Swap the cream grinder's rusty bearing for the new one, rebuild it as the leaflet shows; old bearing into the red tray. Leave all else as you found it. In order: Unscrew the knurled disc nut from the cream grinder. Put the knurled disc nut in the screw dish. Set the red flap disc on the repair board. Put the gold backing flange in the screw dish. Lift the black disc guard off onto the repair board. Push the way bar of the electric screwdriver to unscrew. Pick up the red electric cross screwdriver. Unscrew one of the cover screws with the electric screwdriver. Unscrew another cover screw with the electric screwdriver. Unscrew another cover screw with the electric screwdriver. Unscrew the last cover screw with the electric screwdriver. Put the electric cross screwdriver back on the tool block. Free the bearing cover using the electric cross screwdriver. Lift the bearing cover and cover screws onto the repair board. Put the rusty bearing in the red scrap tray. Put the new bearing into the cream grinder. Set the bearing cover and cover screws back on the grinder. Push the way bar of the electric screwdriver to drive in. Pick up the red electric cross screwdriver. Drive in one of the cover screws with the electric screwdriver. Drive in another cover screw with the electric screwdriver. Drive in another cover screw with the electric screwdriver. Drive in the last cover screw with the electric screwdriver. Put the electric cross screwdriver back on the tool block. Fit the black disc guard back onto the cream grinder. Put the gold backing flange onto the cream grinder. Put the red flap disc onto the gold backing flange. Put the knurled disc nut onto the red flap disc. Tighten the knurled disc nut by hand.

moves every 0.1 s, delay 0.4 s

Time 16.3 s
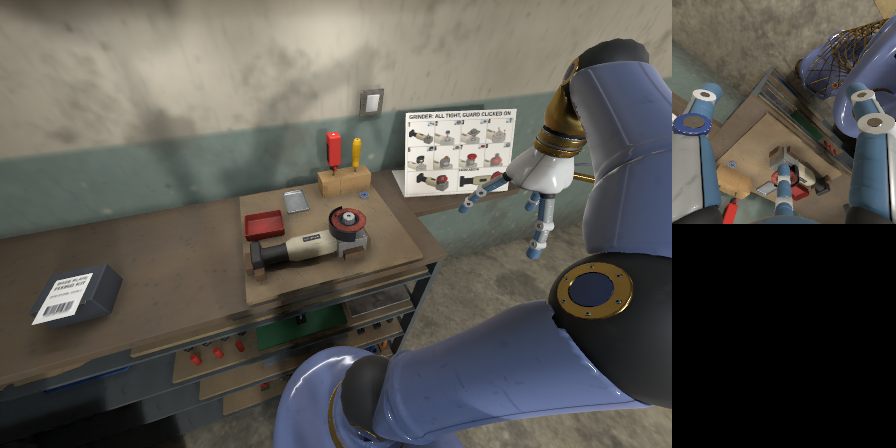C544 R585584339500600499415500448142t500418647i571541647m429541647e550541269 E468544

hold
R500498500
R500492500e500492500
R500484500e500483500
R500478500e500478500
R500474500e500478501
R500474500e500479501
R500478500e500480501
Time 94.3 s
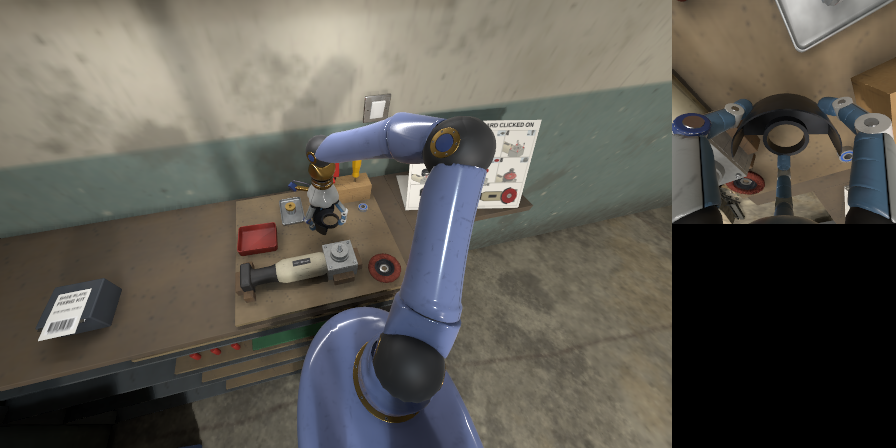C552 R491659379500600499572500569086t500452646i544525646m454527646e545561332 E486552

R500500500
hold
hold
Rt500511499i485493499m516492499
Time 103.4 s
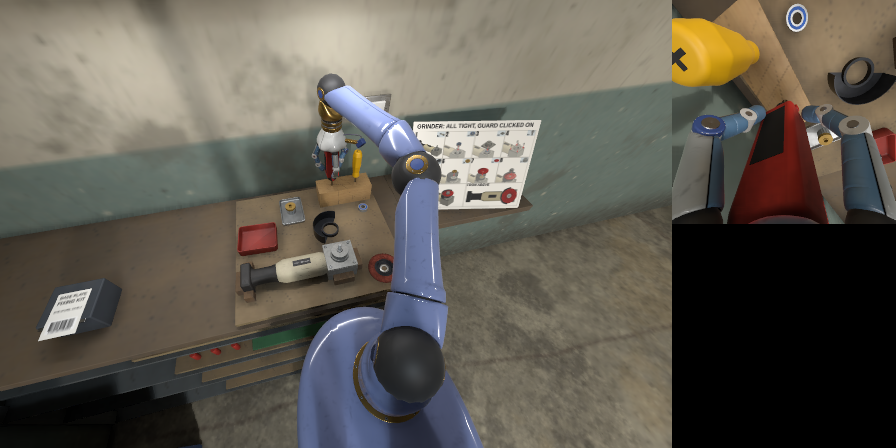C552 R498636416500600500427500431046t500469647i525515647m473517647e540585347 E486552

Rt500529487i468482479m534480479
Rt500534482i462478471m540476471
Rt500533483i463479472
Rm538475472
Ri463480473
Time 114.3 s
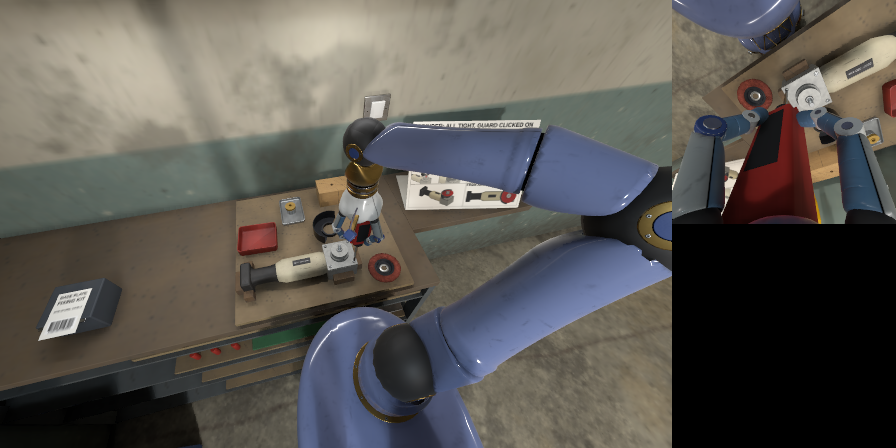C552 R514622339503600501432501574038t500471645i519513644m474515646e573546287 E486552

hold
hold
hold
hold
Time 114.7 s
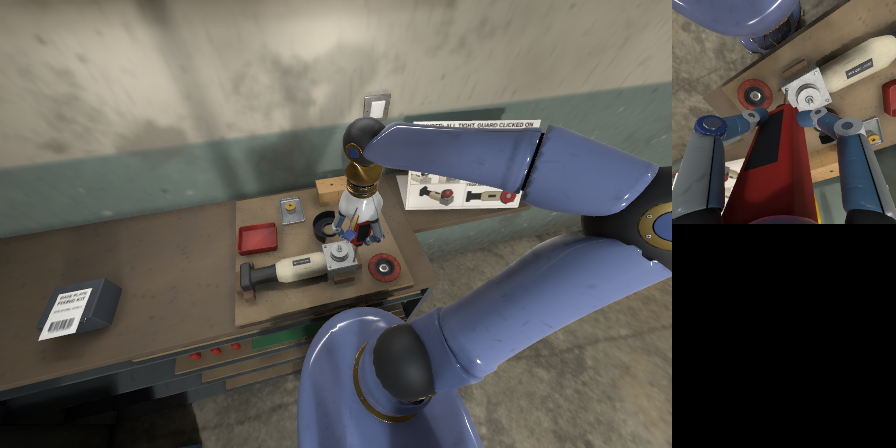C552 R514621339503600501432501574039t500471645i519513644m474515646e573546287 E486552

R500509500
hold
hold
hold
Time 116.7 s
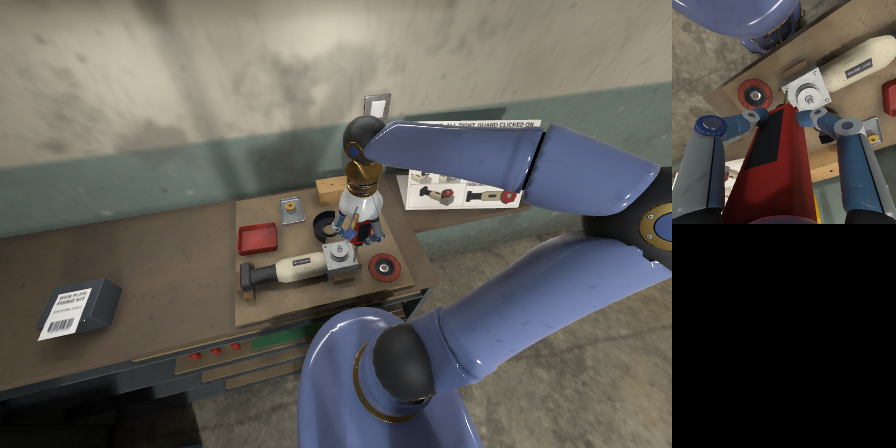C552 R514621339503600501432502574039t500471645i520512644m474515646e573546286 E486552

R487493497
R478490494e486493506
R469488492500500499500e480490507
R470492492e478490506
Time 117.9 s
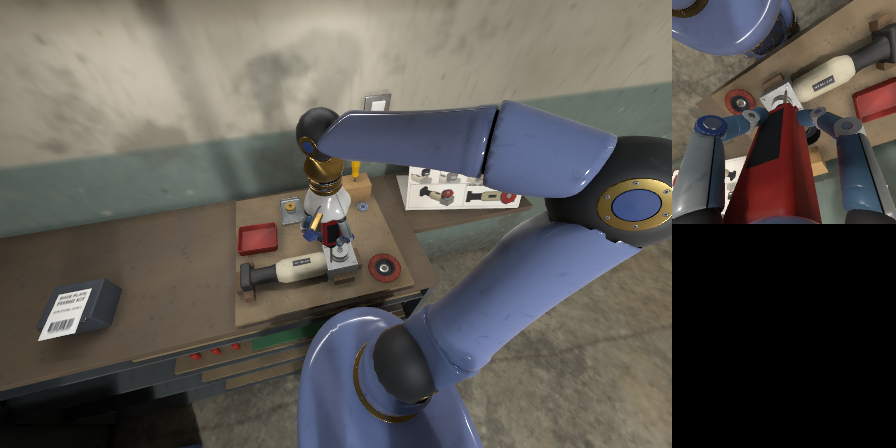C552 R497615334504600501432502574039t500471645i520512645m475516646e561540289 E486552

hold
R499507501
R498515502
R499515501
R500510500
R500508500
R500507500
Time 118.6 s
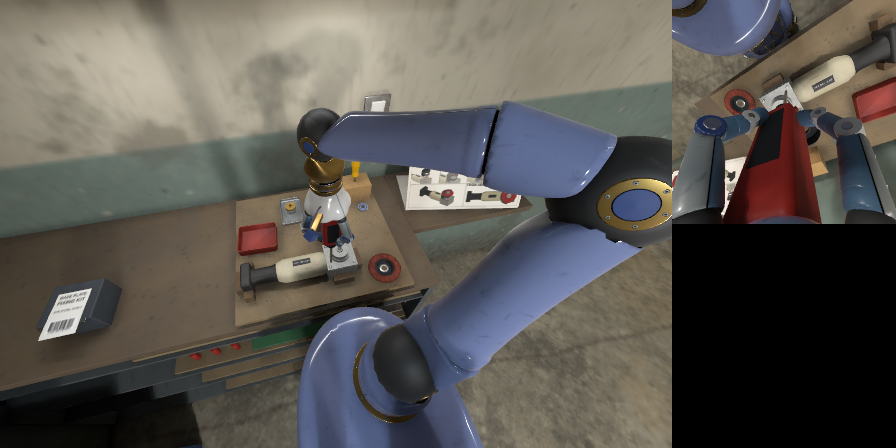C552 R497619335504600501432502573039t500471645i520513645m475516646e560539290 E486552

R500507500
R500508501i466479474m540477472
R500508501
hold
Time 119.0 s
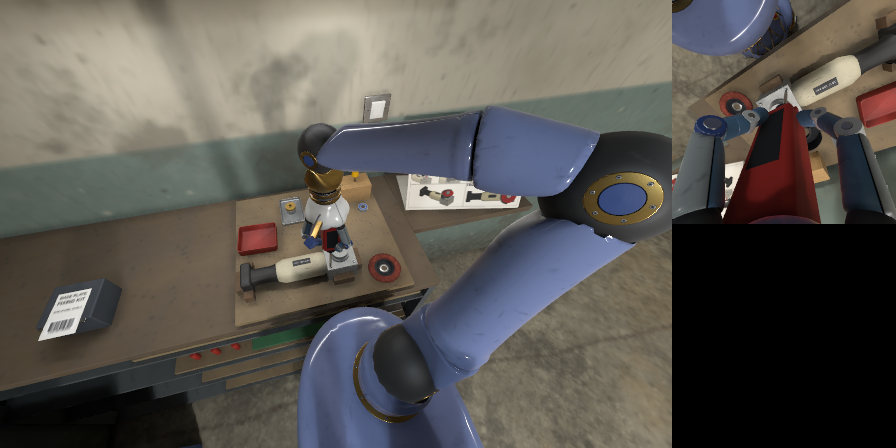C552 R496622335504600501432502573039t500471645i520513644m475516646e558539290 E486552

hold
hold
hold
hold
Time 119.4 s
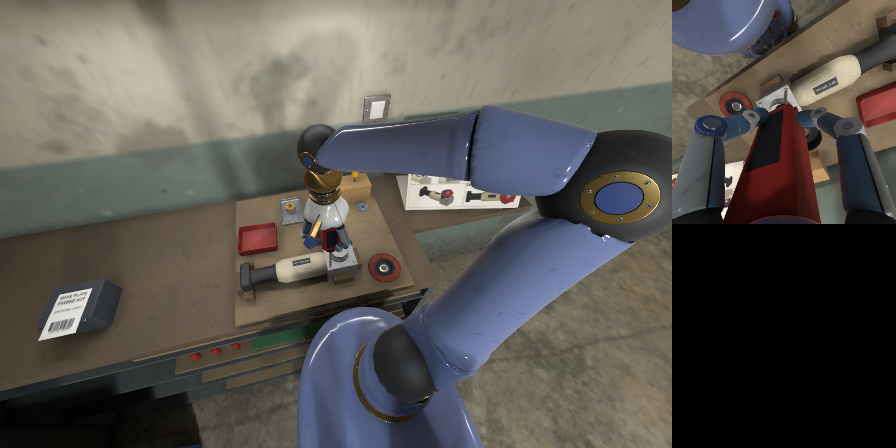C552 R496622335504600501432502573038t500472645i520513644m475516646e558539290 E486552

hold
hold
hold
R501508500
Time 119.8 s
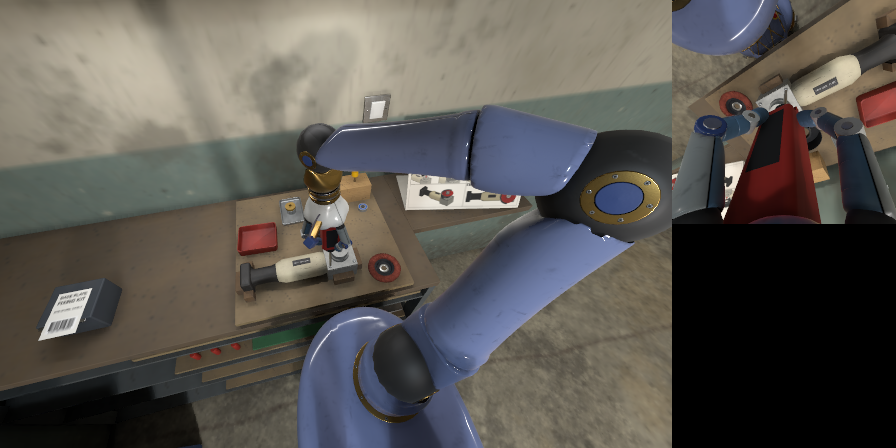C552 R496622335504600501432502573038t500472645i520513644m475516646e558539290 E486552

hold
hold
hold
hold
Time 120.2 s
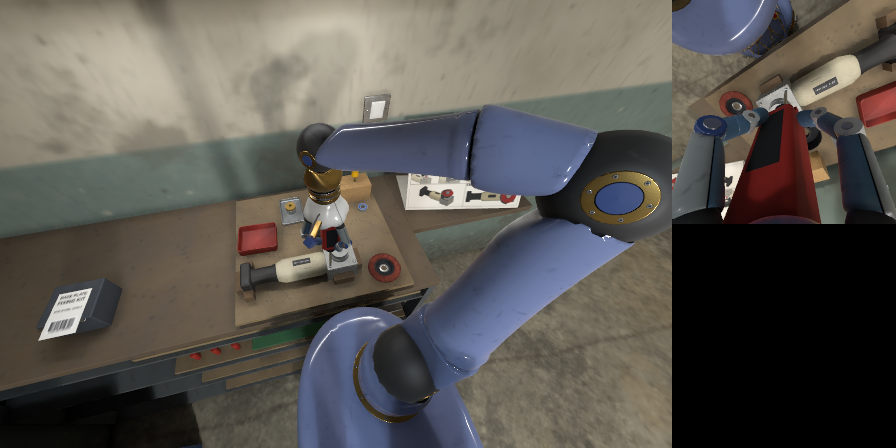C552 R496622335504600501432502573038t500472645i520513644m475516646e558539290 E486552

R500508500
hold
hold
hold
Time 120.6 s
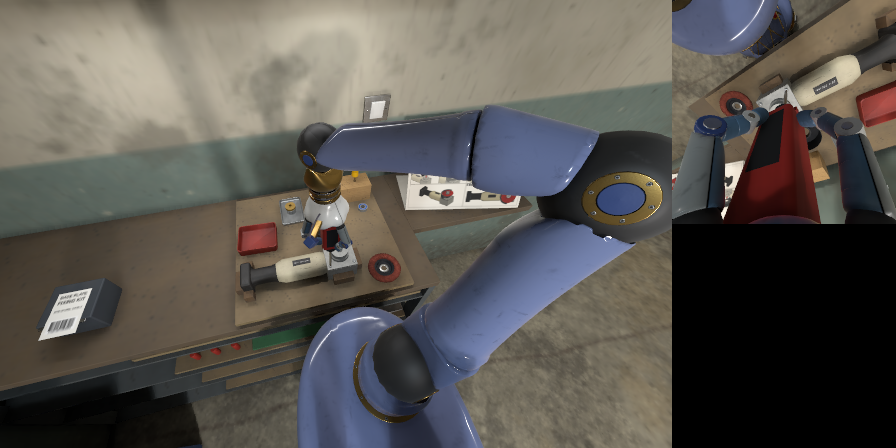C552 R496622335504600501432502573038t500472645i520513644m475516646e558539290 E486552

hold
hold
hold
R500509500
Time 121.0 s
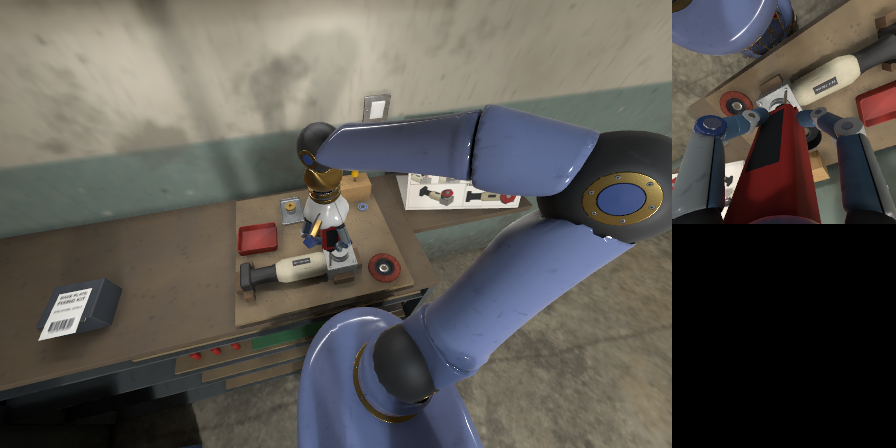C552 R496621335504600501432502573038t500472645i520513644m475516646e558539290 E486552

hold
hold
hold
hold
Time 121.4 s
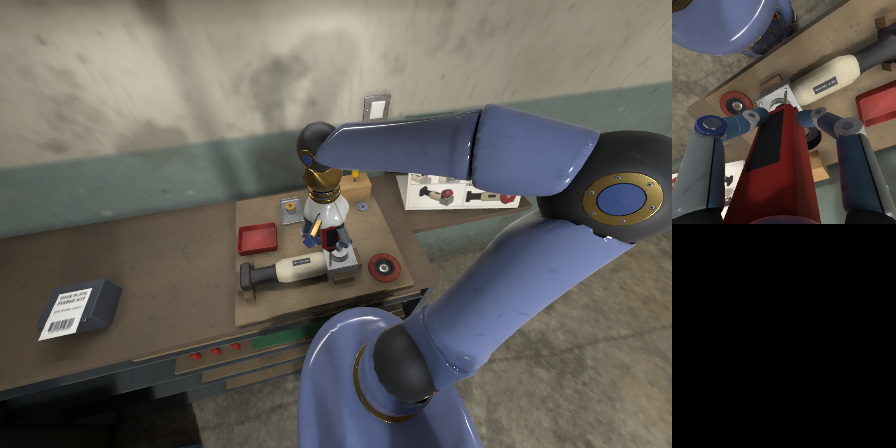C552 R496621335504600501432502573038t500472645i520513644m475516646e558539290 E486552

hold
hold
hold
R501506500
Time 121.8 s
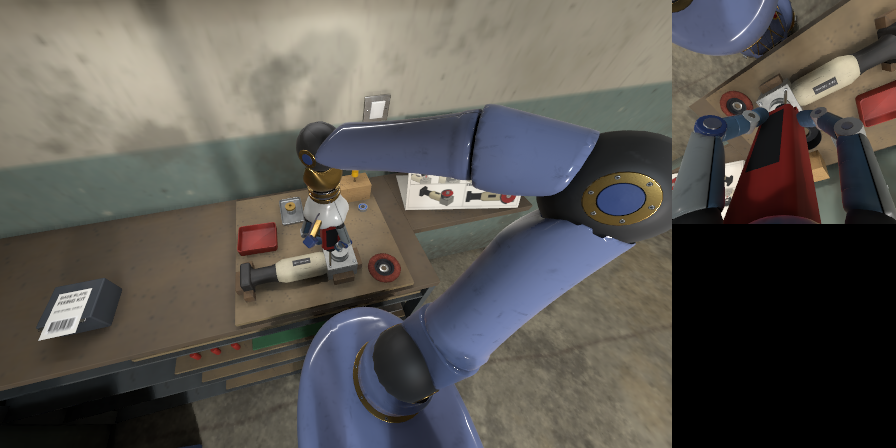C552 R496621335504600501432502573038t500472645i520513644m475516646e558539290 E486552

R501503500
R500500500e504502502
R500498501
R499497503
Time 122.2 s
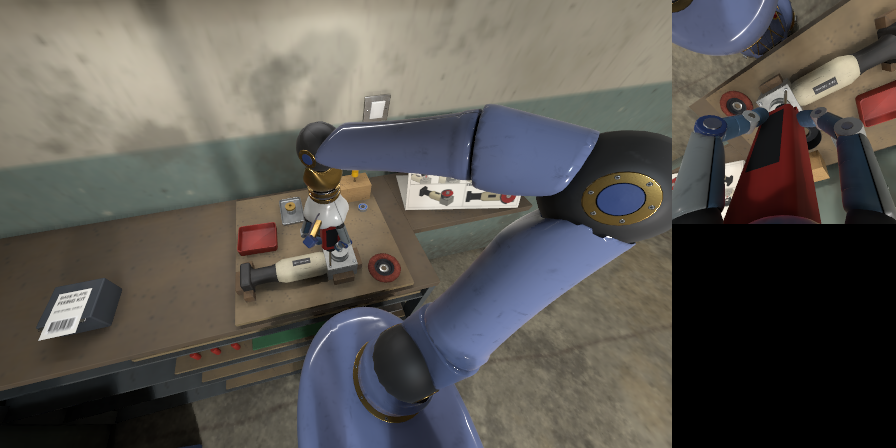C552 R496621335504600501432502573038t500472645i520513644m475516646e558539290 E486552

R499495504
R498494508501499500500
R497494513
R495491521e489498508
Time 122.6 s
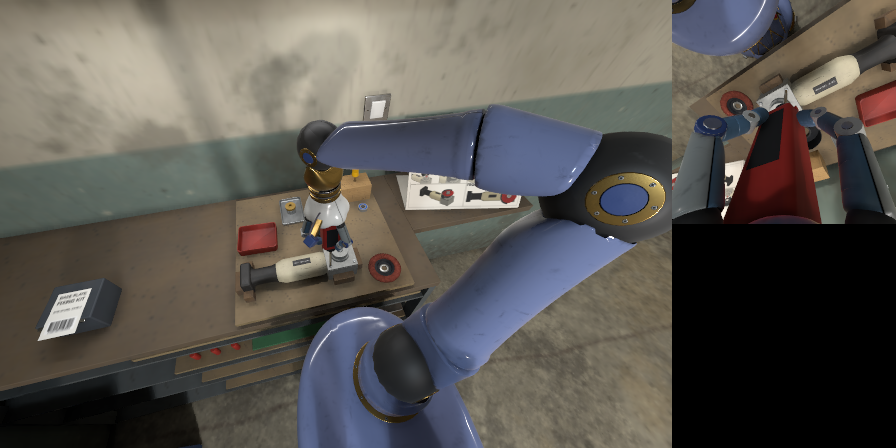C552 R496620335504600501432502573039t500472645i520512644m475516646e559539290 E486552

R493488529501500501500e485498513
R493490530m538475473e485499513
R494495524e487500513
R496498513
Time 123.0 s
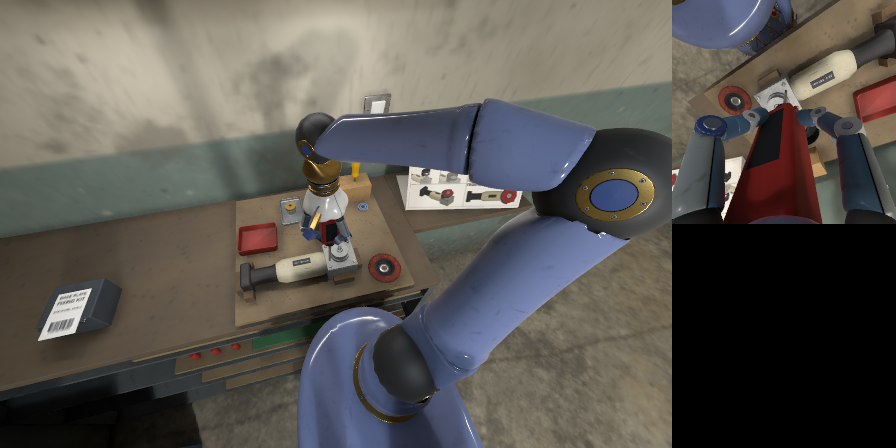C552 R496618340504600501432502573039t500472645i520512644m475516646e556539292 E486552

R499499504
hold
hold
hold
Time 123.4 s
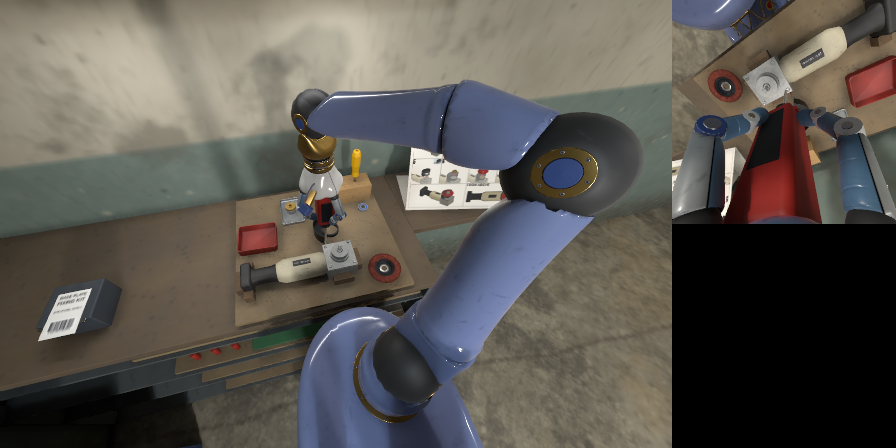C552 R493615351504600501432502573039t500472645i520513644m475516646e551539297 E486552

hold
hold
R501508500
R501516500
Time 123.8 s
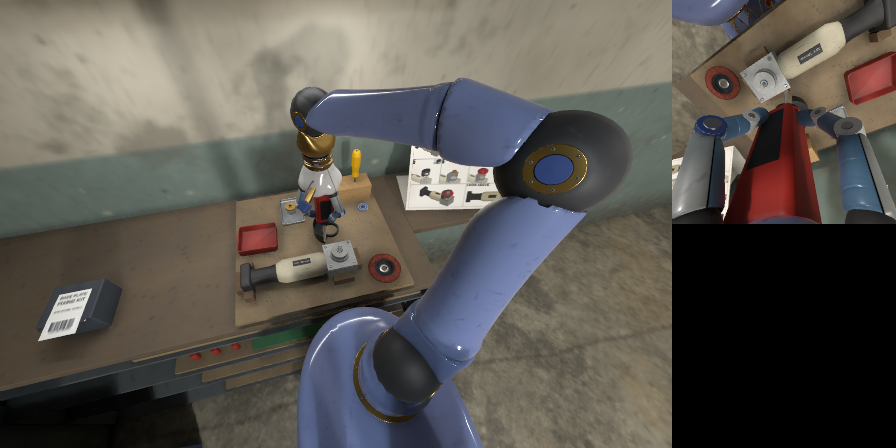C552 R493615351503600502432501573039t500472645i520513644m475516646e551539297 E486552

R501515500
R500510500
R500507500
R500507500
R500508500
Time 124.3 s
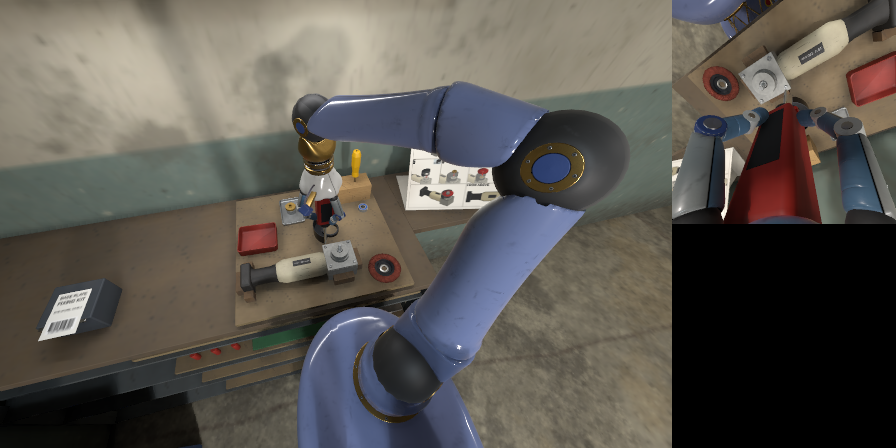C552 R493621351504600502432501573039t500472645i520513644m475516646e551539298 E486552

R500508500
hold
hold
hold
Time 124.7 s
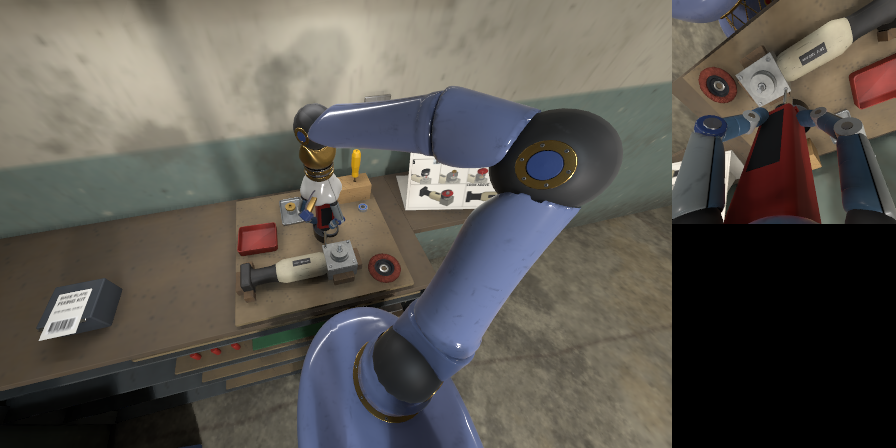C552 R493622352503600502432501573039t500472645i520513644m474516646e550539299 E486552

hold
hold
hold
hold
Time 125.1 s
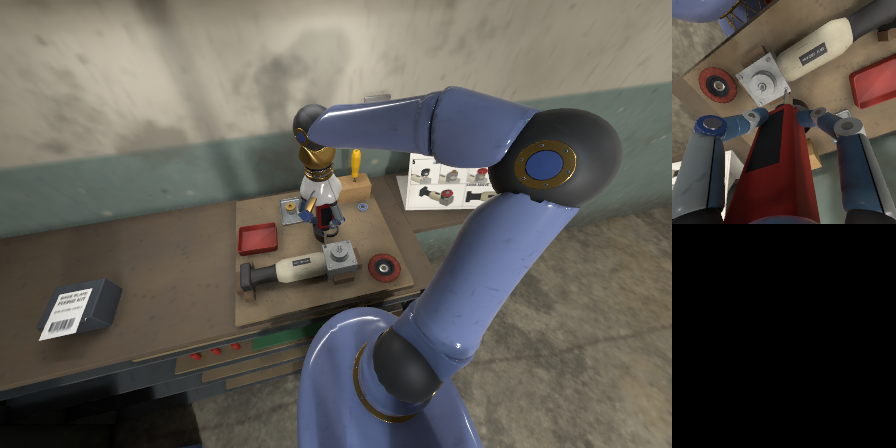C552 R493622352504600502432501573038t500472645i520513644m474516646e550539299 E486552

hold
hold
hold
hold
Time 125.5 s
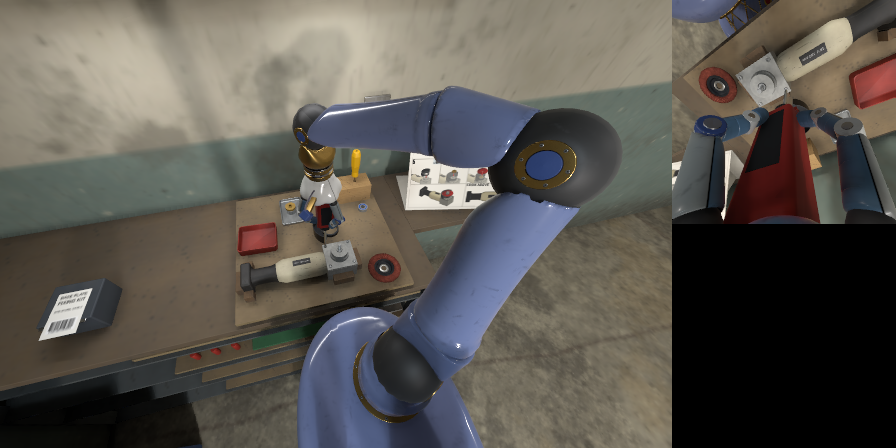C552 R493622352504600502432501573038t500472645i519513644m474516646e550539299 E486552

R500509501
hold
R500508500
hold
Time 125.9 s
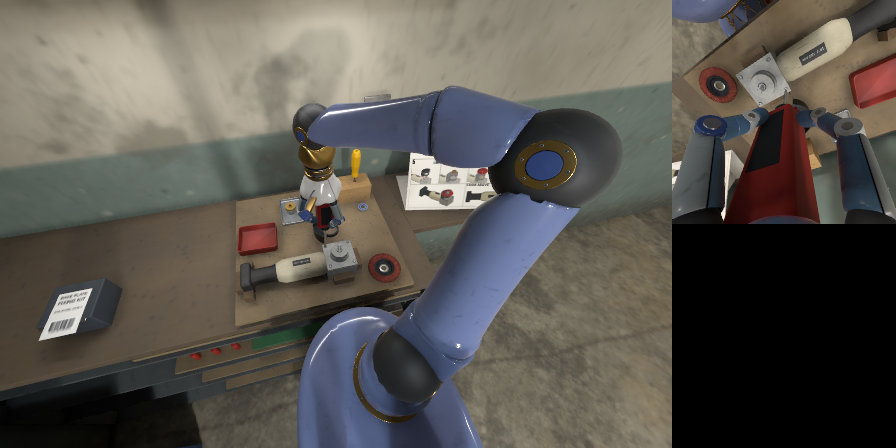C552 R493622352504600502432501573038t500472645i519513644m474516646e550539299 E486552

hold
R500508501
hold
hold
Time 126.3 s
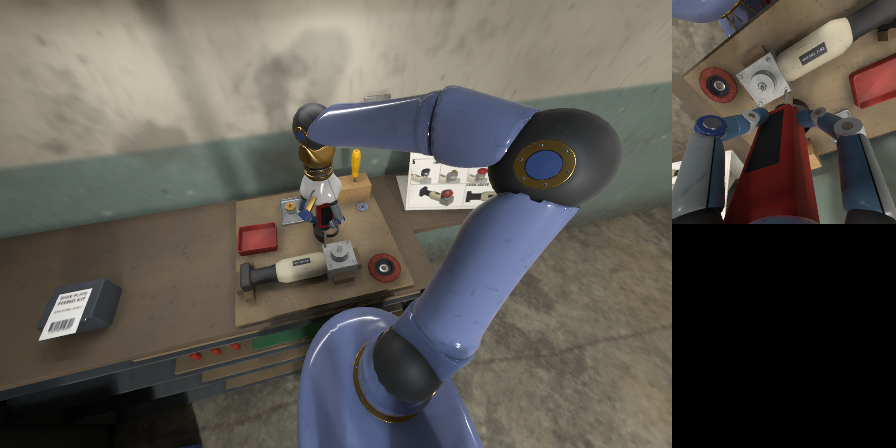C552 R493622352504600502432501573038t500472645i519513644m474516646e550539299 E486552

R500508500
hold
hold
hold
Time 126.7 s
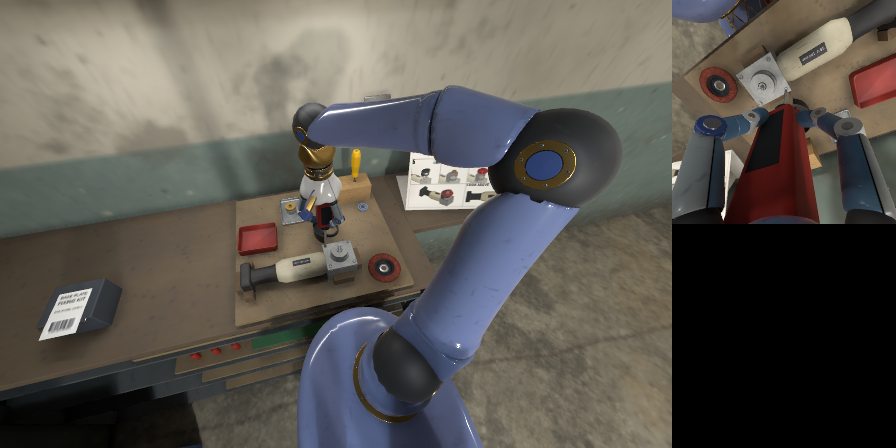C552 R493622352504600502432501573038t500472645i519513644m474516646e550539299 E486552

hold
hold
hold
hold
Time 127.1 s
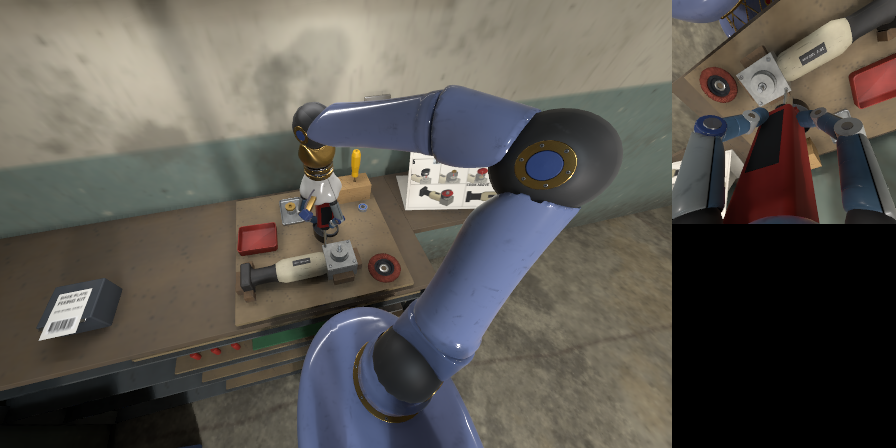C552 R493621352504600502432501573038t500472645i519513644m474516646e550539299 E486552

hold
hold
hold
hold
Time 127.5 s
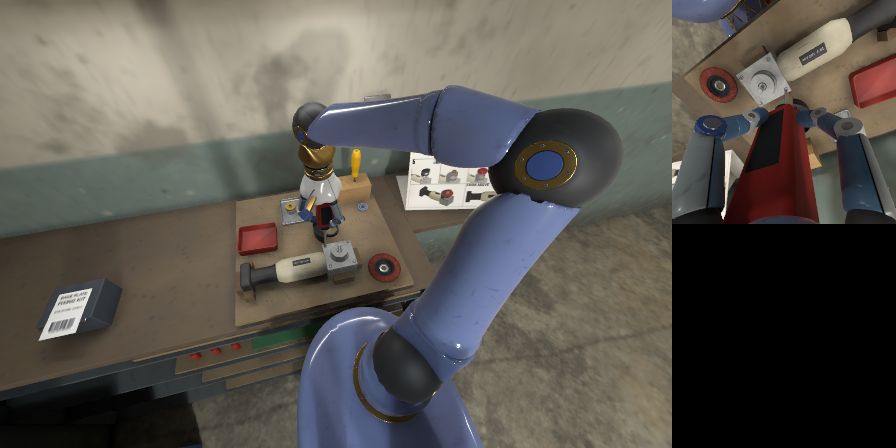C552 R493621352504600502432501573038t500472645i519513644m474516646e550539299 E486552

hold
hold
hold
hold
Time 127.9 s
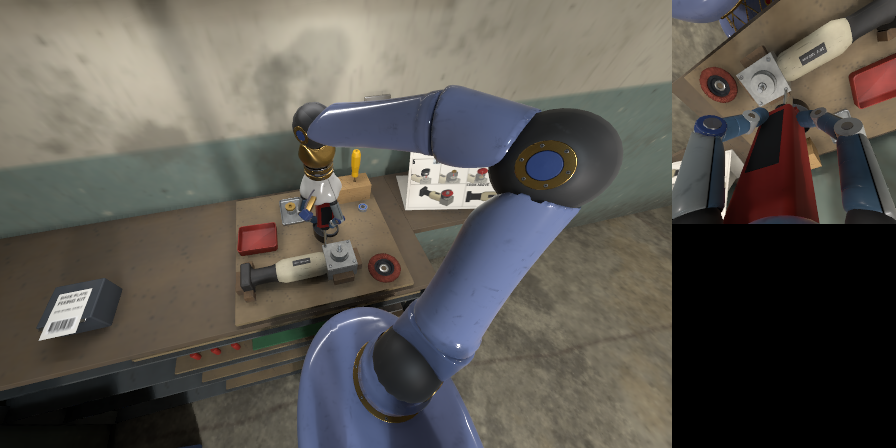C552 R493621352504600502432501573038t500472645i519513644m474516646e550539299 E486552

hold
hold
hold
hold
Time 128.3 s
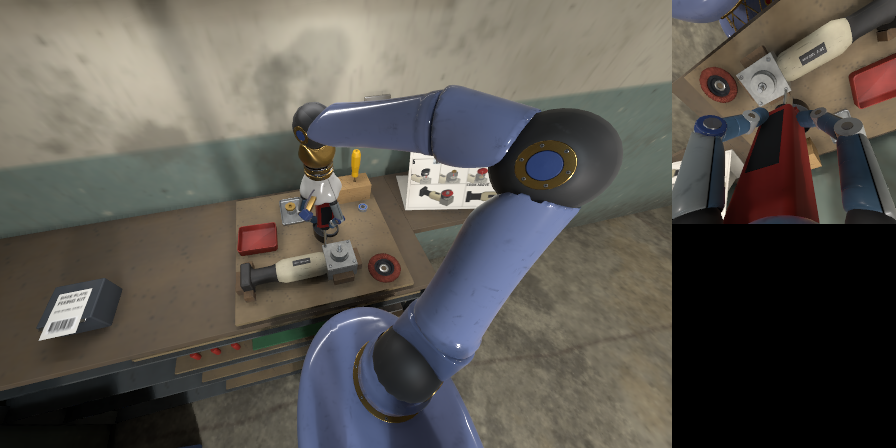C552 R493621352504600502432501573038t500472645i519513644m474516646e550539299 E486552

hold
hold
hold
hold
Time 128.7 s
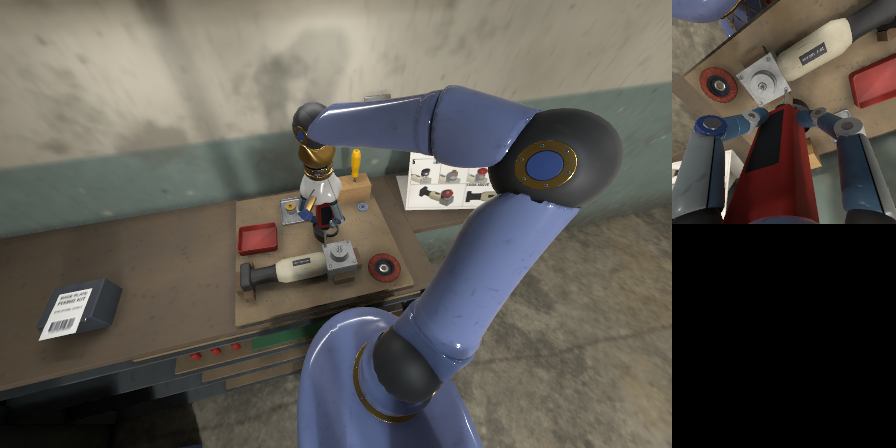C552 R493621352504600502432501573038t500472645i519513644m474516646e550539299 E486552

hold
hold
hold
hold
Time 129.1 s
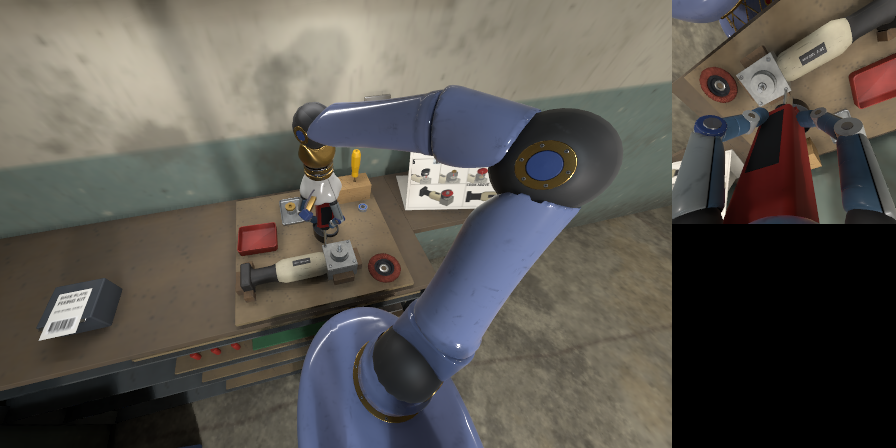C552 R493621352504600502432501573038t500472645i519513644m474516646e550539299 E486552

hold
hold
hold
hold
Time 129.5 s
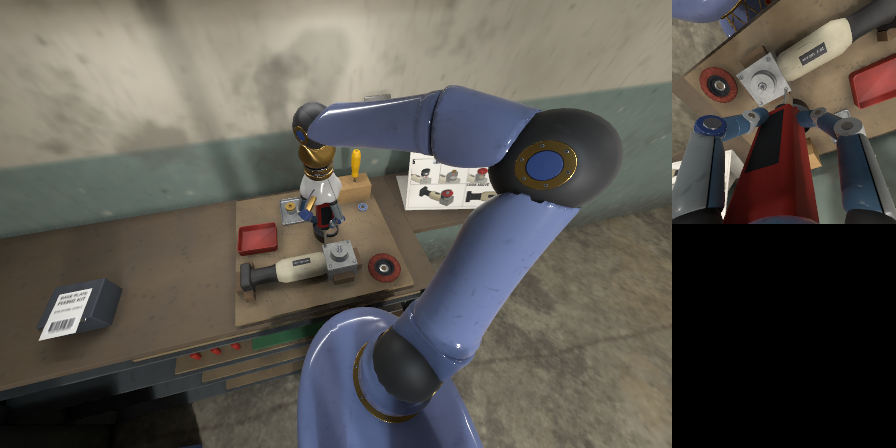C552 R493621352504600502432501573038t500472645i519513644m474516646e550539299 E486552

hold
hold
hold
hold
